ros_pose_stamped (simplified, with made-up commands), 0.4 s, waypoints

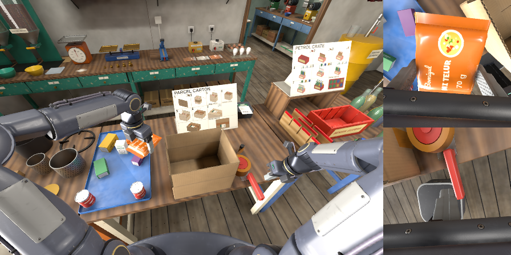R 372 -326 973, 17 26 -95, 0 -97 -26, 0. L 461 207 1079, -1 0 -100, -50 -87 1, 89. Base. Head 0 45. Camera 54 0 1594, 71 0 -71, 0 -100 0
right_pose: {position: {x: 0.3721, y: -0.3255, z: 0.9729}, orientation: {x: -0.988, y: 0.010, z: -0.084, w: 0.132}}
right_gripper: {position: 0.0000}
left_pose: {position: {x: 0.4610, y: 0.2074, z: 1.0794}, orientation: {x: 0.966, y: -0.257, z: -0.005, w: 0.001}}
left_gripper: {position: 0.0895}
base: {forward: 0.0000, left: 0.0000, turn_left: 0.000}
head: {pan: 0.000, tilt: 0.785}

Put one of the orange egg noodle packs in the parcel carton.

right_pose: {position: {x: 0.3723, y: -0.3258, z: 0.9727}, orientation: {x: -0.988, y: 0.010, z: -0.084, w: 0.132}}
left_pose: {position: {x: 0.4663, y: 0.0583, z: 1.0975}, orientation: {x: 0.884, y: -0.468, z: -0.009, w: 0.000}}
left_gripper: {position: 0.0836}
base: {forward: 0.0001, left: 0.0001, turn_left: -0.001}
